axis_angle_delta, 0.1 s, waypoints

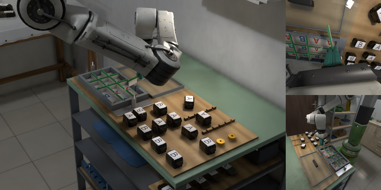R 734 233 118, -7 -1 -100, 41 -91 -2, 3. Base. Camera 73 -993 871, 41 75 -52, 88 -47 1

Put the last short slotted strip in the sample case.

position: -4.4 3.4 -1.0; rotation: -0.09 0.05 -0.99 12.8; gripper: 0.0
base: 0.0 0.0 0.0
